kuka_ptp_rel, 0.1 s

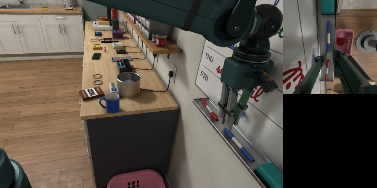R joints 54 21 104 0 86 -99, 539 -697 292, 3 -6 -100, -70 71 -6, 24. Torso joints 21. Camera -28 -674 676, 73 42 -54, 52 -85 5

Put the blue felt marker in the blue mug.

; hold
